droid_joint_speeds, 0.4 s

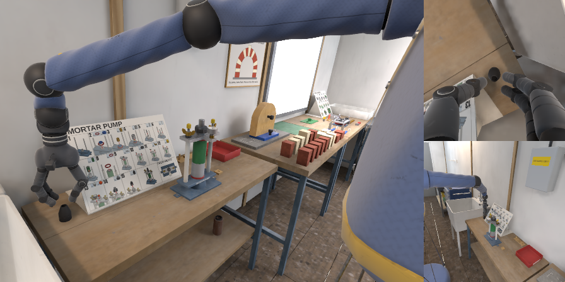R joints 86 -10 -121 50 -63 16 99, 886 189 82, 0 1 -100, 56 83 0, 30, tips 0 -27 176, 15 25 178, -15 25 178. Torso joints 811. Base. Camera 149 401 528, 59 -74 -33, -76 -65 9

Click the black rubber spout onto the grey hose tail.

[0.00, 0.01, 0.00, 0.00, 0.00, 0.00, 0.00, 0.81, 0.000, 0.000, 0.000, 0.000, 0.000, 0.000, 0.000, 0.000, 0.000, 0.000, 0.000, 0.000, 0.000]
